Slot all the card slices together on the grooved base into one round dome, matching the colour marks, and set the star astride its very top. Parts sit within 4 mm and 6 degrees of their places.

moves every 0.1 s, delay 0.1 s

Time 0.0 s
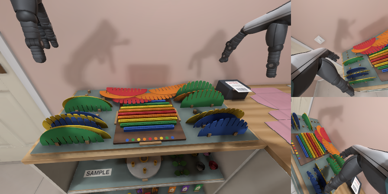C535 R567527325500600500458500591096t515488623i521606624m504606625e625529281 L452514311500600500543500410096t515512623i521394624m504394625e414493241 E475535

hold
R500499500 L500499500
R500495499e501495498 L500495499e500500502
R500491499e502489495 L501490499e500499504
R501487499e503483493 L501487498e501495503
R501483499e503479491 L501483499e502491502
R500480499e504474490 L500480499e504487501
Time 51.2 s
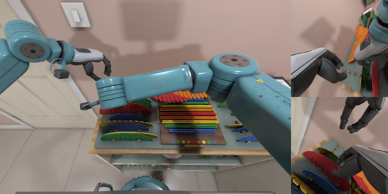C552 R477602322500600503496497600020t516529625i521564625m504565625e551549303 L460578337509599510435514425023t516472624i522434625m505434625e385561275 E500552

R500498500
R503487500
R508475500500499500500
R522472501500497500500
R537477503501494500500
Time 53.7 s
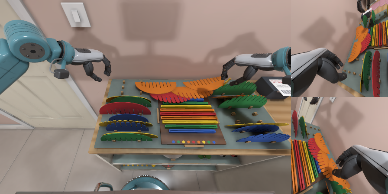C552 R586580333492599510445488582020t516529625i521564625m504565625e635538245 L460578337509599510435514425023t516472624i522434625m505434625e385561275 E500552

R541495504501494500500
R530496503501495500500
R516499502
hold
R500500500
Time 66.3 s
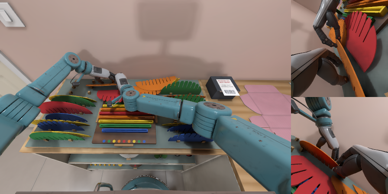C552 R464617363466579551485442580000t515539624i521553625m504553625e551580291 L445624375499594534401504486046t515483625i521423626m505423625e410572289 E500552

L499478504499499500500
L494470497498496499500
L488469487497492497500
L482469478496488495500e462494478
L479471472495486494500
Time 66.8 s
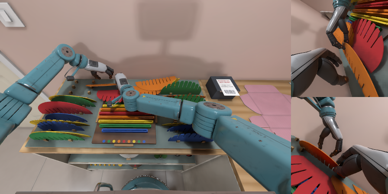C552 R464617363466579551485442580000t515539624i521553625m504553625e551580291 L442613373498595532402505480046t515483625i521423626m505423625e404568287 E500552

L478472469494486494500
L478472469494485494500
L478471470494485494500
L478472469493485494500
L478472469493485494500
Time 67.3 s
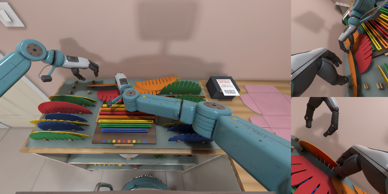C552 R464616363466579551485442580000t515539624i521553625m504553625e551580291 L431597357501597523412512454046t515483625i521423626m505423625e384564272 E500552

L478471470494485494500
L478472470494485494500
L479474471494486494500
L483479476495489495500
L488484483496492496500
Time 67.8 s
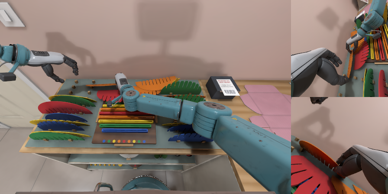C552 R464616363466579551485442580000t515539624i521553625m504553625e551580291 L419582341506599513429514431046t515483625i521423626m505423625e372553255 E500552

L494492491498495498500
L498497497
hold
hold
R500491497500501500500
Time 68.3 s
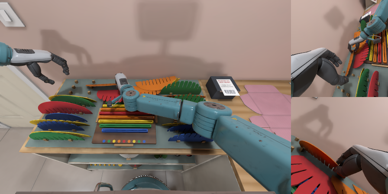C552 R464616363466579551485442580000t515539624i521553625m504553625e551580291 L416578336509599511436514425046t515483625i521423626m505423625e369549249 E500552

R501481495501501501500
R501475496503501501500
R500473498505501501500e505493505
R500472500505501502500e504492506
R500472500505501502500e504494505
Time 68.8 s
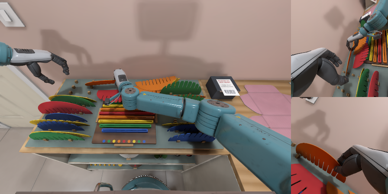C552 R464607361466576555487438578000t516540624i521553625m504552625e553579292 L416578336509599511436514425046t515483625i521423626m505423625e369549249 E500552

R500473500505501502500e503495504
R500473499505501502500e502494503
R500476499505501502500e502494503
R500480499504501501500t500508498
R500488500
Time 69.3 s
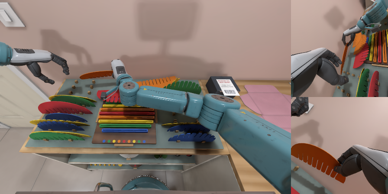C552 R464593362464570562490431572000t516540624i521553625m504553625e555575294 L416578336509599511436514425046t515483625i521423626m505423625e369549249 E500552

R500495501501500500500
hold
hold
R509493494496500501500 Lt500496499i500504499m500502500
R518485489491501501500 Lt500494499i500509499m500508500
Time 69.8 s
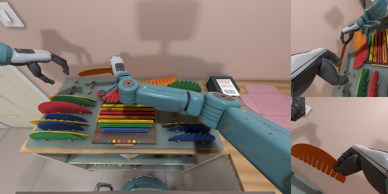C552 R464589362465568564491430570000t515540624i521553625m504553625e555575295 L416578336509599511436514425046t515483625i521423626m505423625e369549249 E500552

R527477484487501500500 Li500506500m500511500
R531474481485501500500e529484508 L500498500t500496500i500504500m500505500
R533472480484501500500e529481508 L503487499499499499500t500497500i500504500m500504500
R534471480483501500500e527480506 L509475498498497498500t500497500i500504500
R534471480482501500500e525480504 L524471498496492496500t500497500
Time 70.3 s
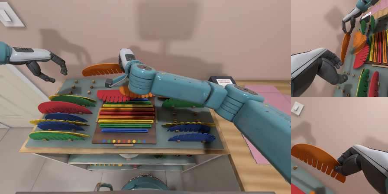C552 R478578352465581548493447584000t515540624i521553625m504553625e568569298 L417576336509599510436514424031t515477624i521430625m505431625e369548250 E500552

R534471479482501500500e523481503 L539472499494487493500t500496500
R534472480483501500500e521481502 L546474499492485492500i500502500m500501500
R534472480483501500500e520481502 L547476499492485492500t500499500i500501500
R534472480483501500500e518481501 L547476499492485492500t500499500i500502500
R533473481483501500500e516482500 L547476500492485492500i500499500
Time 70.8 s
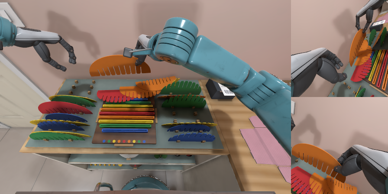C552 R496564341465591521494475597000t515540624i521553625m504553625e580559299 L436561335519598502455511411024t515473624i521434625m505434625e374550263 E500552

R527478485486501501500e513485500 L547475500493485492500i500499500
R519484489490501501500 L547476499493485491500
R510491494 L547477499492485491500e529487535
R503496498498500500500t500507497m500496497 L546476499492485492500
L546476499492485492500
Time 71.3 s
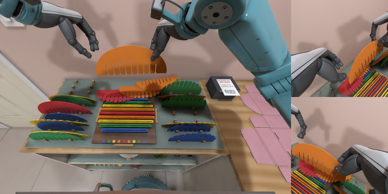C552 R508554332464593503496496600000t515540624i521553625m504553625e586552299 L462548334534594496482502402024t515473624i521433625m505434625e388546283 E500552

L545477499493485492500
L538481499494488493500
L528486499496491495500
L514493499498495497500
L504498499
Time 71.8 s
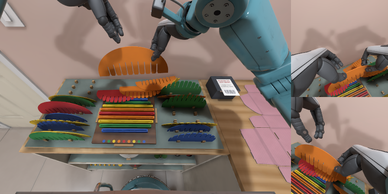C552 R508554332464593502496496600000t515540623i521553625m504552624e586552299 L483537333546589495505491401024t515473624i521433625m505434625e406537296 E500552

L500500500
Ri499494497m500497499
L501501500
L502508500501502497500
L503515501503504495500
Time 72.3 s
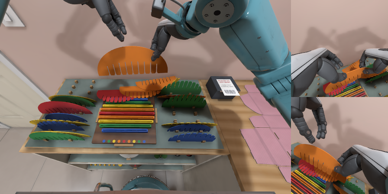C552 R508554332464593502496496600000t515540623i521553625m504553624e586552299 L485537333547588495507491401024t515473624i521433625m505434625e407537297 E500552

L505517501503504495500
L507516500502503497500
L508515500
L507513499
L505508499
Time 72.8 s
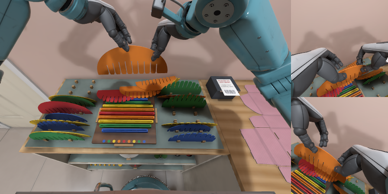C552 R508554332464593502496496600000t515540623i520553625m504552624e586552299 L488545333552585495501494400024t515473624i521433625m505434625e405545295 E500552

L502502500
hold
hold
Lt500498500i500503500m500503500
Lt500496500i500505500m500505500
Lt500496500i500505500
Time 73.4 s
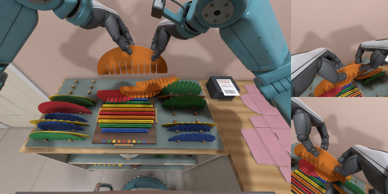C552 R508554332464593502496496600000t515540623i520553625m504552624e586552299 L489547333552585495501494400022t515472624i521435625m505435625e405546295 E500552

Lt500496500i500505500m499505500
Lt500496500i500505500m499505500
Li500505500m500505500
Lt500496500i500505500m500505500
Lt500496500i500506500m500505500
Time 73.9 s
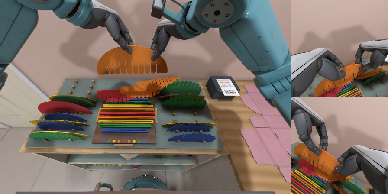C552 R508554332464593502496496600000t515540623i520553625m504552624e586552299 L489546333552585495501494400009t515466624i521442626m504443625e405546295 E500552

Lt500496500i500506500m500505500
Lt500496500i500505500m500505500
Lt500496500
Rt499507498m501497499 Lt500498499i500503499m500501499
Lt500494498i500505498m500501499
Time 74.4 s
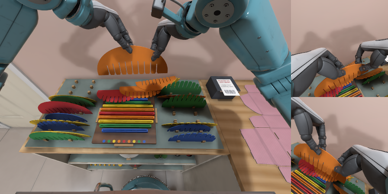C552 R508554332464593502496496600000t515540623i520553625m504552624e586552299 L489546333552585495501494400000t515463625i521448626m504448626e405546295 E500552

Lt501490496i499507497m500502498
hold
Rt499506498i500495498m500498499 Lt501489496i499507497m501504498
Rt500502500i500498500m500499500 Lt501490497
Rt500499500i500501500m500501500
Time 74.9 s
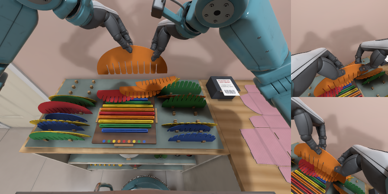C552 R508554332464593502496496600000t515540624i521553625m504552625e586552299 L489547333552585495501494400000t516461624i521449625m504448625e405546295 E500552

Rt500499500i500501500m500501500
Rt500498500i500502500m500502500
Rt500497500i500503500m500503500
Rt500494500i500506500m500508500
Rt500490500i500510500m500511500
hold
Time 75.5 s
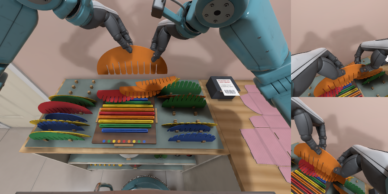C552 R508554332464593502496496600008t515535624i521558625m504558625e586552299 L489547333552585495501494400000t515462624i521449625m505449625e405546295 E500552

Rm500506500
Ri500503500
hold
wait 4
R501499500
R504490500
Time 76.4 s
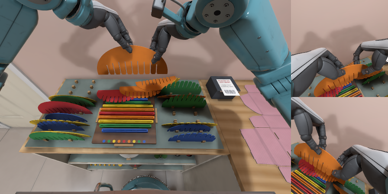C552 R508554332464593502496496600024t515528624i521566625m504566625e586552299 L489547333552585495501494400000t515462624i521449625m505449625e405546295 E500552

R509481500500500499500e507482500
R518484500501497498500e520480495
R528496500503492496500e530492488
R538512501504488494500
R543524502505486493500
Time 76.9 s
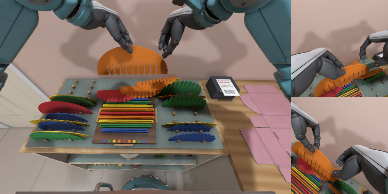C552 R518549333468595502488494599024t515528624i521566625m504566625e594547297 L489547333552585495501494400000t515462624i521449625m505449625e405546295 E500552

R545530502506484492500
R545531501506484492500e539521464
R545531501506484492500
R545531501506484491500
R545530501506484491500
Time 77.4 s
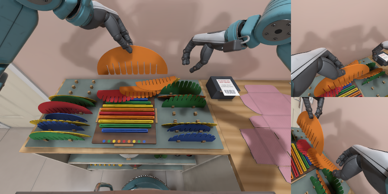C552 R542565333481598505459487590024t515528624i521566625m504566625e615556279 L489547333552585495501494400000t515462624i521449625m505449625e405546295 E500552

R543530501506484492500
R536525501505487493500
R527519501504490495500
R515510501
hold
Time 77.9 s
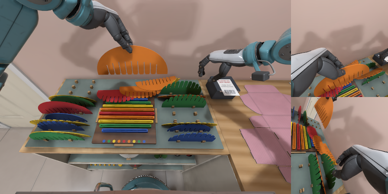C552 R561578334491599511438486577024t515528624i521566625m504566625e627557261 L489547333552585495501494400000t515462624i521449625m505449625e405546295 E500552

R500500500500500499500
hold
hold
L511508498
L524518495501500500500
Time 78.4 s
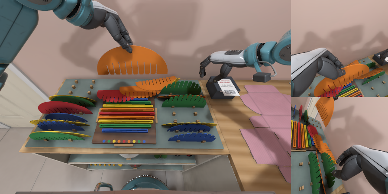C552 R561578334491599511437486577024t515528624i521566625m504566625e628557261 L489547333552585495501494400000t515462624i521449625m505449625e405546295 E500552

L535526493
L540529492502500500500
L542531492502500500500
L543531491502500500500e530512508
L543531491502500500500e532513506
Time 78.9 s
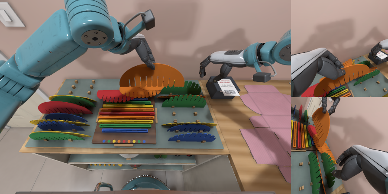C552 R561578334492599511437486577024t515528624i521566625m504566625e628557261 L509561329552585497501497400000t515462624i521449625m505449625e417553299 E500552

L542531492502500500500e534515504
L542531492502500500500e535516502
L542531492502500500500e536515500
L542532491502500500500e536514498
L542532491502500500500
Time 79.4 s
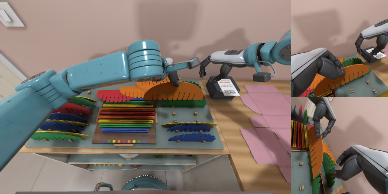C552 R561578334492599511437486577024t515528624i521566625m504566625e627557261 L532578325551586500501500400000t515462624i521449625m505449625e435560301 E500552

L539531492502500500500t502489496i500506498m499503499
L534531493502500500500e529508495
L523530495e517499499
L511526498e506496501
L503515500e500497501
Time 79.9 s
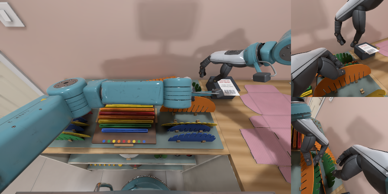C552 R561578334491599511437486577024t515528624i521566625m504566625e627557261 L549595322551586503500503400000t516461624i522448626m503448625e451565299 E500552

Le499499500
hold
hold
L499500500503500501500
L499500499506500501500
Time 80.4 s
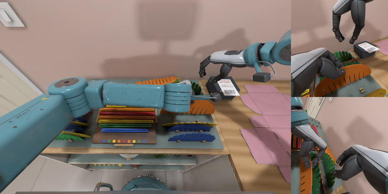C552 R561578334491599511437486577024t515528624i521566625m504566625e628557261 L549597322551586503501503400000t516461624i522448626m503448625e451564299 E500552

L500500498507499500500
L500500498506499500500t501491497i499508497
hold
hold
hold
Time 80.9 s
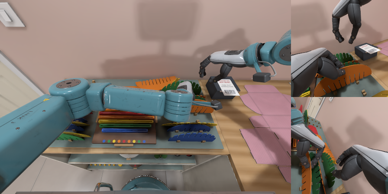C552 R561578334491599511437486577024t515528624i521566625m504566625e627557261 L549597321550586511501512401000t516461624i522449626m503448625e452565299 E500552

L500500500500498500500
L500500500501497501500
hold
L500500500
hold
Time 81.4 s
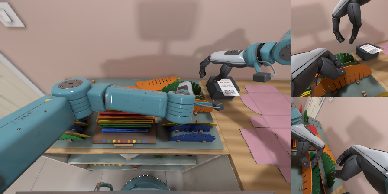C552 R561578334491599511437486577024t515528624i521566625m504566625e627557261 L549597322549586513504513401000t516461624i522449626m503448625e453565299 E500552

hold
L500502500499500499500
L500503500
L500504500
L500504500
L500504500
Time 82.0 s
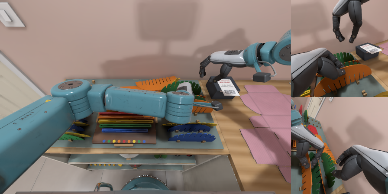C552 R561578334491599511437486577024t515528624i521566625m504566625e628557261 L549598322550586513504512401000t516461624i522449626m503448625e453566299 E500552

L500505500
L500506500
L500507500
L499506500
L499505500
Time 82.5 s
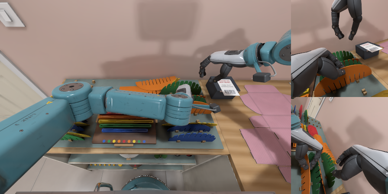C552 R561578334491599511437486577024t515528624i521566625m504566625e627557261 L549601322550586513504512401000t516461624i522449626m503448625e453567298 E500552

hold
hold
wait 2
Rt500503500i500499500m500498500 Lt500493498i499506498
Rt500504500i500497500m500496500 Lt500498499i500502499m500501499
Lt500501500i500499500m500499500
